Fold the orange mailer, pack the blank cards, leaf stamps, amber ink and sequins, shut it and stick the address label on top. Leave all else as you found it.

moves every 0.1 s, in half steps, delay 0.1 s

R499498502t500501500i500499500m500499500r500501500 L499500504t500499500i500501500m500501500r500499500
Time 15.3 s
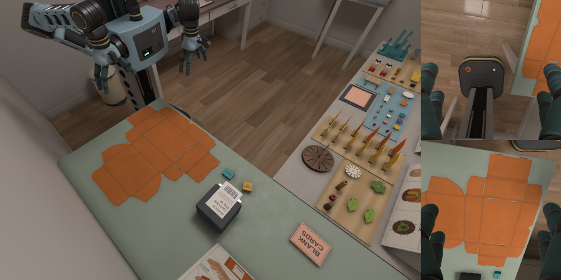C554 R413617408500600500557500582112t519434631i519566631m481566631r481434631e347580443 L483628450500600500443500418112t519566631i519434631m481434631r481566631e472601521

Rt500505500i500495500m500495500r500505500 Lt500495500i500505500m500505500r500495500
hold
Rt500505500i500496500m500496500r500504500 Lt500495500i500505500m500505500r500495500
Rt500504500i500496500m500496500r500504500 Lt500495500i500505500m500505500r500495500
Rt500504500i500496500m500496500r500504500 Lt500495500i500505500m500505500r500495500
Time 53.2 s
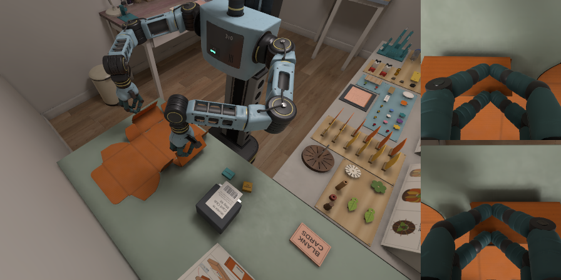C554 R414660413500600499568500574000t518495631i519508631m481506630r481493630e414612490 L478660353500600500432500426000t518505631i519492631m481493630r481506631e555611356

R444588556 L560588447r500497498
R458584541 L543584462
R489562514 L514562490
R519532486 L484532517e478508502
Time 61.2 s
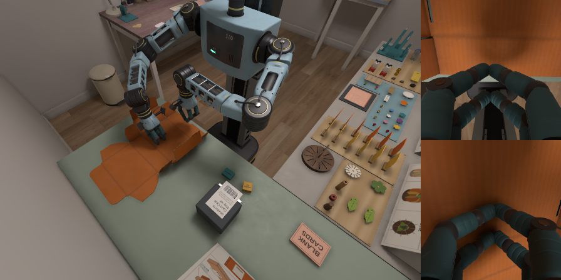C554 R443683385528592474567462436000t518499629i519509631m481508631r481497628e424628476 L478668408497600496427500569000t518504631i519492631m481493630r481506631e539615362

L509504502474500526500
L496520487482500518500
Rm500489496 L492538486
L489542484498500501500i500504498
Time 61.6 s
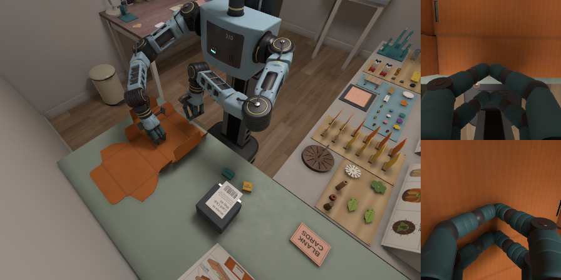C554 R443683385528592474567462437000t518499629i519509631m481508631r481497628e424628476 L480670410482596481427500569000t518505631i519492631m481493630r481506631e539615362

L484528482503500497500
L479512477510500491500
L473502472516500485500r500497499
L472502469520500482500
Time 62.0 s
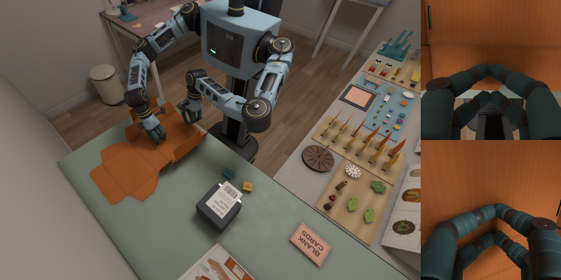C554 R443683385528592474567462436000t518499629i519509631m481508631r481497628e424628476 L477676407483597482427500569000t518505631i519492631m481493630r481506631e540617362

L472508469520500482500
L473516471518500484500r500497498
L475522472515500487500
L479524477512500490500t500499499
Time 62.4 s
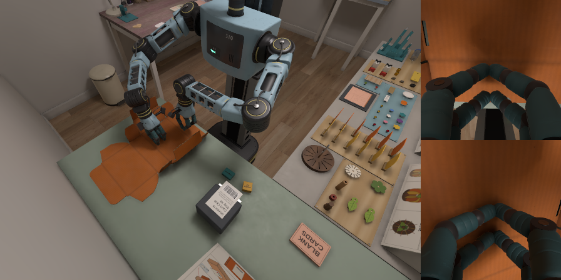C554 R443683385528592474567462436000t518499629i519510631m481508631r481497628e424628476 L472677401495600494427500569000t518505631i519492631m481493630r481506631e539617362

L484524482508500493500
L491522490
L498520494i500503498
L499518498
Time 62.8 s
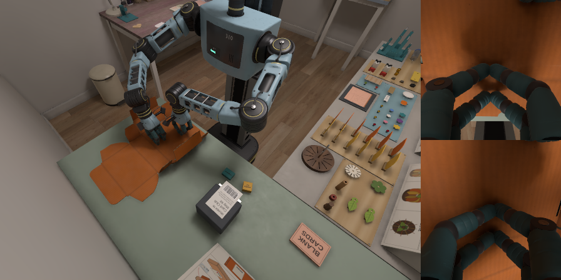C554 R443683385528592474567462436000t518499629i519510631m481508631r481497628e424628476 L469681398500600500427500569000t518505631i519492631m481493630r481506630e537619364

L501516498
L501514498t500496499i500506498m500505498r500495498
L501514498t500494498i500509497m500509497r500492497
hold
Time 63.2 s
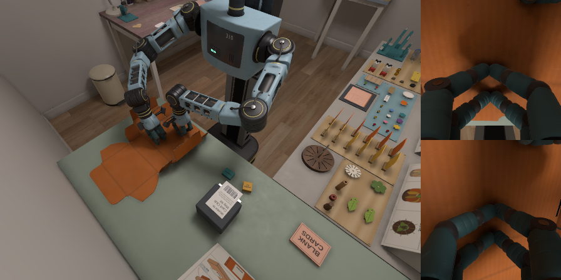C554 R443683386527592474567462437000t518499629i519510631m481508631r481497628e424628476 L469683398499600500427500569000t518505630i519492630m481493630r481506630e537620364

Li500510497r500492497
hold
L501510498t500494498
R504512501500502500500 L501492498i500510496r500491496
R504512501502504501500 L505470503
R506512500509504510500 L523456522
R508510498518502518500 L548454549
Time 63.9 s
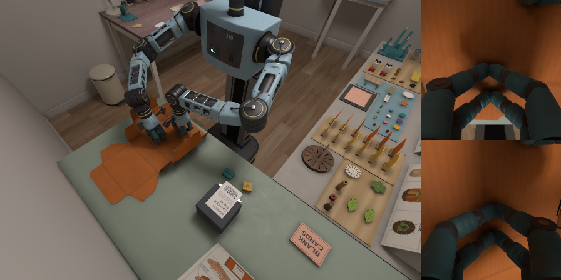C554 R443683386527592473567462436000t518499629i519510631m481509632r481498628e424628476 L469681398500600500427500569000t518504631i519492631m481494630r481506630e537619364

R510510497521500523500 L565470564501500498500
R511512495524500524500 L571484573505502494500
R509514495524500524500 L574498574507502494500
R510514497521500523500 L571504571507502494500
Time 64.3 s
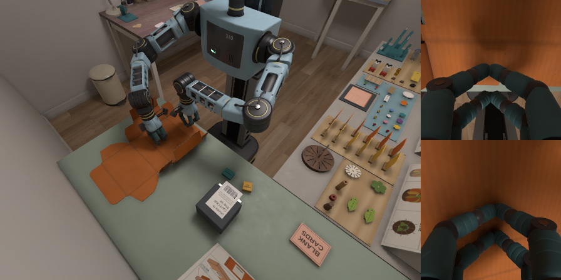C554 R444683385516597484570477432000t518499629i519510631m481509631r481498629e426625470 L478675408500600500427500569000t518504631i519492631m481494630r481506630e540618362

R508516498515500514500 L549506548505502494500t500496498i500506497m500505498r500495498
R504516501509500508500 Lt500498499i500504498m500503499r500497499
L506502507
hold
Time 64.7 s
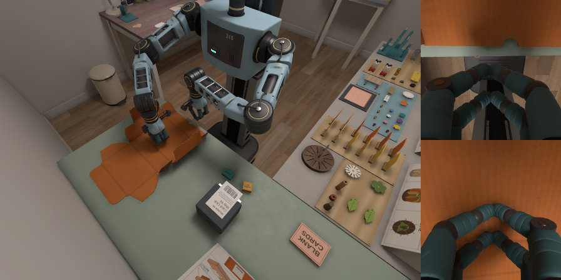C554 R444683385507600493571490430000t518497630i519508631m481507631r481496629e429622464 L488676417503600503428500570000t518504631i519492631m481494630r481506630e541620362

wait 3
Lm500503498
Li500504498
hold
Lt500498499
hold
Lm500503499
hold
L498512499
L497530497
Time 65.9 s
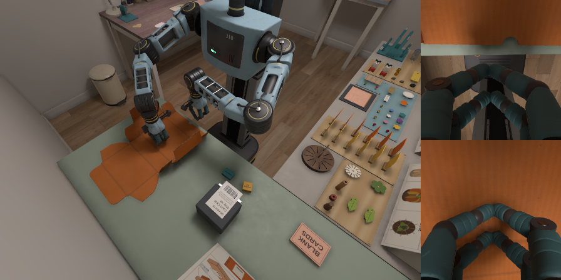C554 R444683385506600493571491431000t518497630i519508631m481507631r481496629e429622464 L488676417503600503428500570000t518504631i519492631m481493630r481506631e541620362

L494542495
L496538493
L493526492
L493512492t500499499
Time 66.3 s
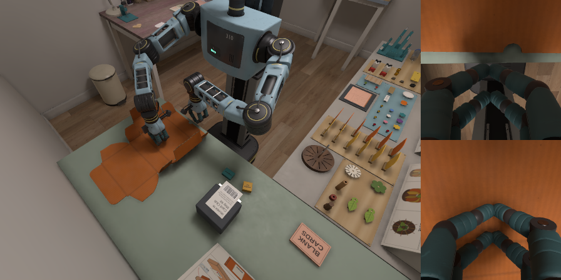C554 R444683385506600493571491431000t518497630i519508631m481507631r481496629e429622464 L487681416504600503428500570000t518504631i519492631m481493630r481506631e541622363

L493504492
L493500492
L491500492
L489500491
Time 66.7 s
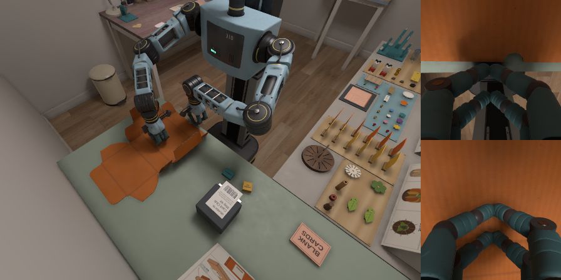C554 R444683385506600493571491431000t518497630i519508631m481507631r481496629e429622464 L486683415503600503428500570000t518505630i519492630m481493630r481506631e541622363

L489496491
L489490491
L489482491
Ri500489496 L491474490t500497499i500507498m500506498r500494498
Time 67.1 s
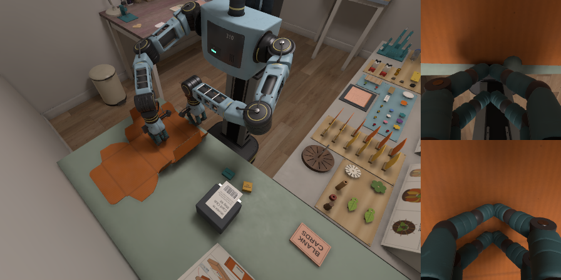C554 R444683385506600493571491430000t518497630i519508631m481507631r481496629e429622464 L485682414504600504428500570000t518505630i519491631m481493630r481506631e541622363

L488466487t500494498i500510496m500509496r500491496
L483458484i500511495
L481460485
hold
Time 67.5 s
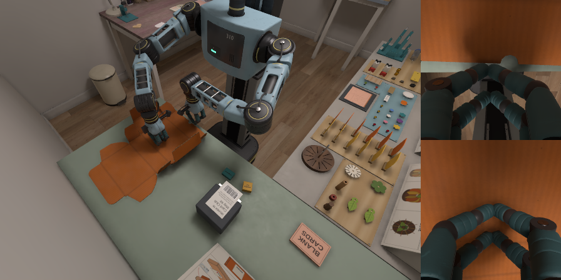C554 R444683384506600493571491430000t518497630i519508631m481507631r481496629e429622463 L484677412504600504428500569000t518503630i519491631m481494630r481506630e541620362

L498490499i500510496
Lt500495498
Lt500494498i500511496r500491496
Lt500497499i500506498m500504498r500496498
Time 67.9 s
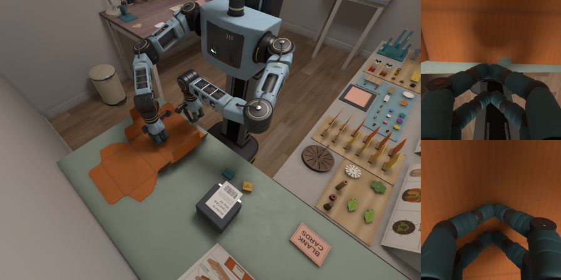C554 R444683384506600493571491430000t518497630i519508631m481507631r481496629e429622464 L482674411503600503428500570000t518503630i519492631m481494630r481506630e540618362

R504518505 L513508509500502500500t500498499i500505498m500503499r500497499
R504520505 L532524524500504500500i500505498
R504522505 L537538527t500498499
L523540516
R504524505 L504536501t500498499i500504498
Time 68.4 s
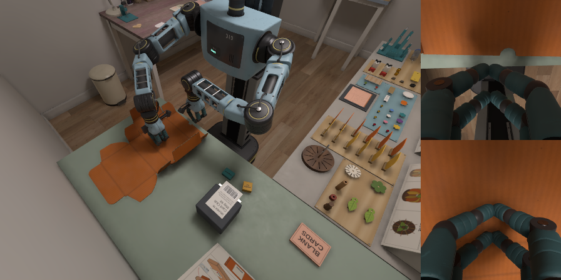C554 R444683384506600493571490430000t518497630i519508631m481507631r481496629e429622464 L486677414503600503430500571000t518504631i519492631m481493631r481506631e542620362

L496530495
L496520495
hold
hold
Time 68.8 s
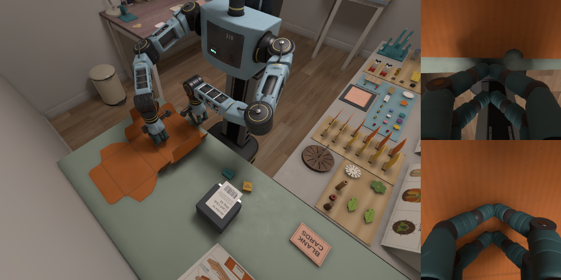C554 R444683384507600493571490430000t518497629i519508631m481507631r481496629e429622464 L487683414504600503430500571000t518504631i519491631m481493631r481506631e542622363

Lt500495497i500509496m500508496r500492496
Li500510496m500509496r500491496
Lt500494498
R504514505t500503499i500491497m500492497r500505498
R504496505t500495501i500499499m500500499r500497500
R499486504503502503500t500486501i500508500m500510500r500487501
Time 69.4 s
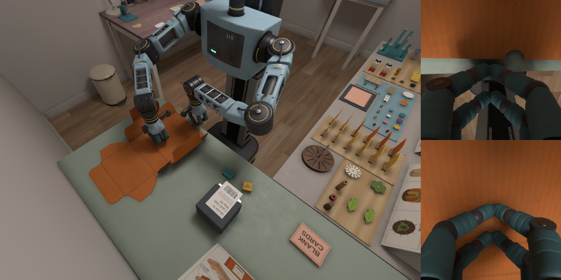C554 R444683384507600493571491430000t518497630i519509631m481507631r481496629e429622463 L487683414503600503430500571000t518504630i519492631m481494630r481506630e542622363

R490482503506504507500t500483501i500511500m500513500r500485501 Li500511496
R486484502507504508500
Rr500493501
R496504501
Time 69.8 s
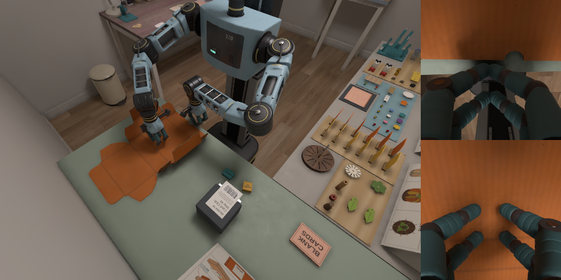C554 R442680385503600496570495429021t518481631i519518631m481519631r481482631e429621463 L487683414503600503430500571000t518504631i519492631m481494630r481506630e542622363

R499516502 L501504502
R501522502i500501500
R501522502
R502518501500500500500
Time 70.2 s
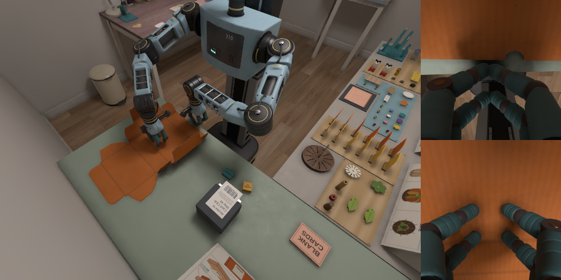C554 R442682385502600497570496429024t518480631i519520631m481520631r481480631e430621462 L487683414503600503430500571000t518504631i519492631m481494630r481506630e542622363

Rt500500501 L500504500502502499500
R502518499t500501500i500496499m500496499r500503499 L500504500
Rt500504499i500491497m500491497r500508498
Rt500507498i500486495m500486495r500513496
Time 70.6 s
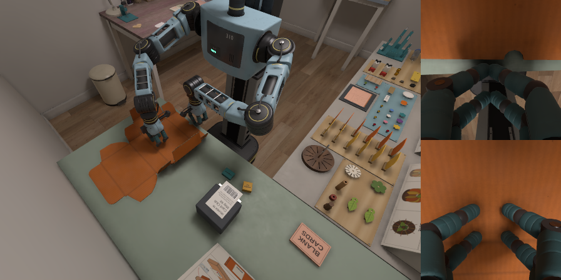C554 R442683385502600498570497429022t518481630i519519631m481519631r481481630e430621462 L487683414503600503430500571000t518504631i519492631m481494630r481506630e542622363

Ri500489496m500489496
Rt500504500i500495499m500495499r500507499 L498504499
Rt500499502i500502501m500502501r500500501 L494504493
Rt500497502i500506502m500505502r500495502 L488504489
